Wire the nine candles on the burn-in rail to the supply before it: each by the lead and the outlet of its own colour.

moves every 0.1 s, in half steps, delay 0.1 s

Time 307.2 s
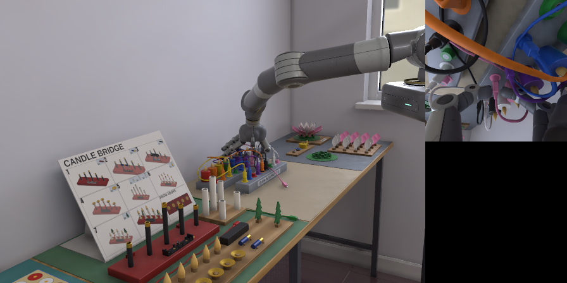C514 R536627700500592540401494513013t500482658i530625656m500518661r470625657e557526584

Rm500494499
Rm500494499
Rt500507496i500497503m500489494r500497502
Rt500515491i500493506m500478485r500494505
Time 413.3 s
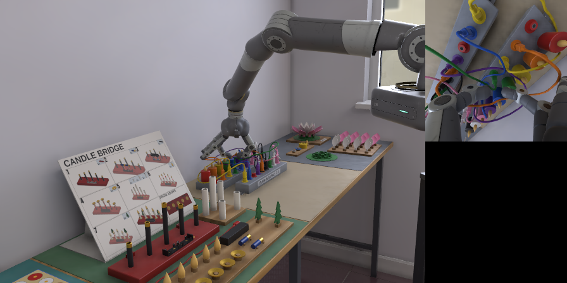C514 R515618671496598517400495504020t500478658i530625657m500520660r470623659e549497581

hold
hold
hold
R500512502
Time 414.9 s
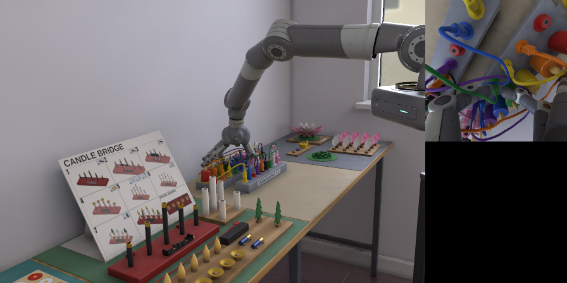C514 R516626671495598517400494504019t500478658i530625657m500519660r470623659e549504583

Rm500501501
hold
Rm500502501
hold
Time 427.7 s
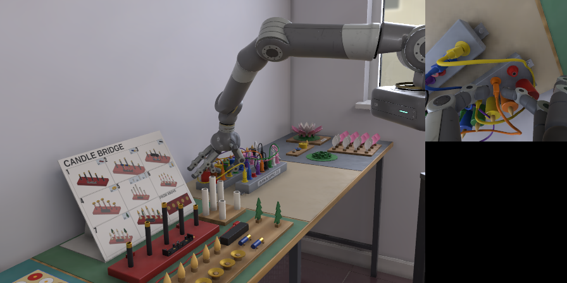C514 R503627651490598515404495472020t500476659i530622659m500519660r470624657e542503567

Re489540472
Re489544472
Rt500501499m500503501
R500504500
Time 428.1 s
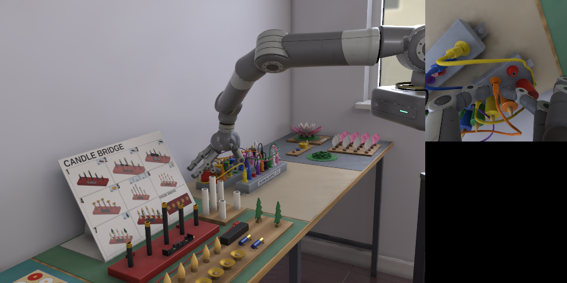C514 R503627651490598515404495472019t500477658i530622659m500520660r470624657e539511560

hold
hold
Re496574465
Rm500504502
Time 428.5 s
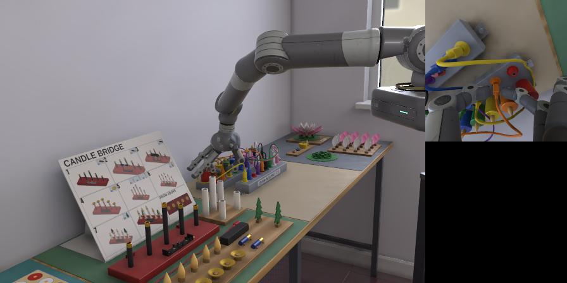C514 R503627652489598515404494472019t500478658i530622659m500520660r470624657e539512559

hold
hold
hold
R498488500
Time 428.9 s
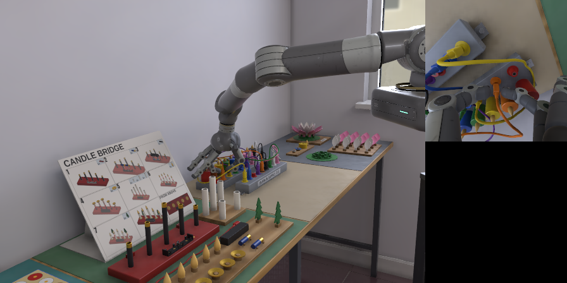C514 R503627651490598515404494472019t500478658i530622659m500520660r470624657e539521555

R498468498
R505442497501500494500m500501500e495474483
R507424495502500486500m500498499
R503424494504500466500
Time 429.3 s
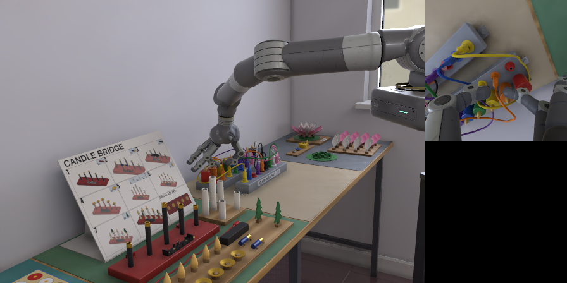C514 R503618651492598516404497471022t500478658i530622659m500523661r470624657e538517552

R501434496507502446500m500498499
R500446500509504445500
R502456502508502453500
R504462501507502459500
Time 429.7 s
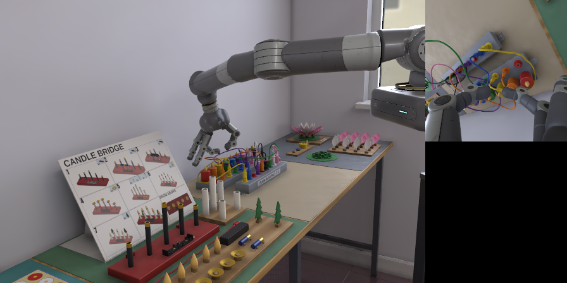C514 R504604650527594521409532473020t500478657i530622659m500521660r470624657e538516554

R504456501506502463500m500499500
R505428497505502470500
R508406491504502478500
R514408480500498490500
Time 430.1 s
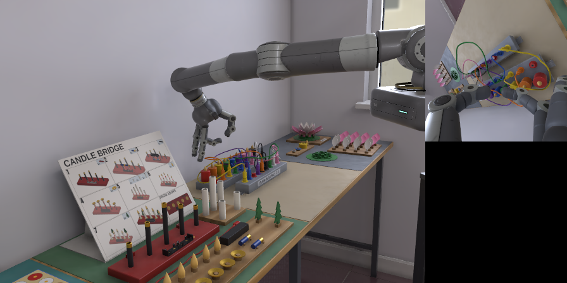C514 R505591650550583525420555477019t500478658i530622659m500520660r470624657e541518564

R519422473498494500500
R520438467497492506500
R524466466494486509500
R528492464492478513500
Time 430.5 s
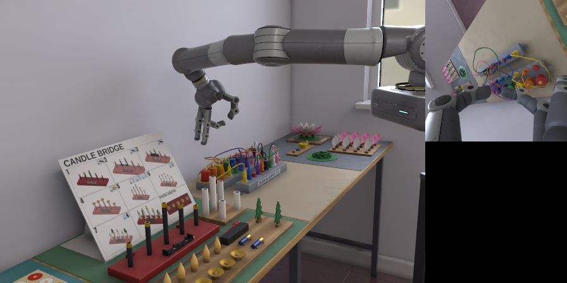C514 R509575644548584526421554471019t500478658i530622659m500520660r470624657e538507551

R529500462492474513500
R527498460492474513500e500484415
R534502453487472514500
R545510441483466515500
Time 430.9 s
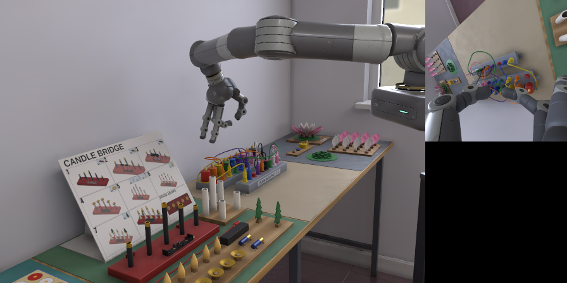C514 R515575635533590528423542452019t500478658i530622659m500520660r470624657e537502531

R550514433481462517500
R553516426477456516500
R558518421473452516500e523444451
R555518416469450515500e521444469
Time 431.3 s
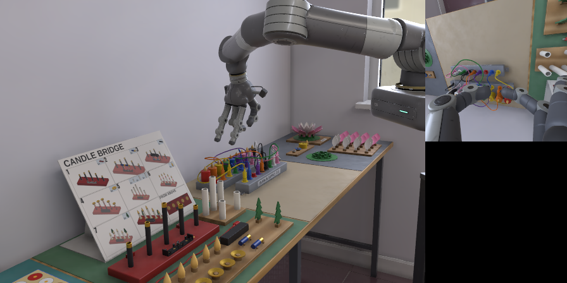C514 R526578619512597520438523425019t500478658i530622659m500520660r470624657e540492514

R546518408465444512500e520442487
R528516409470438507500e519456483
R506510418486434502500
R487504423496430497500
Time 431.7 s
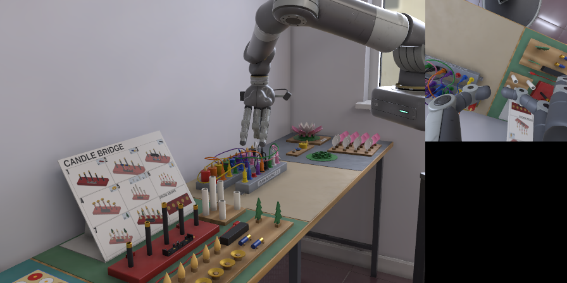C514 R534582600499600501477501403019t500478658i530622659m500520660r470624657e545480507

R475502423498430498500
R468502426498430498500e524504441
R464502427498430500500e526508442
R460500424498430500500e528506444
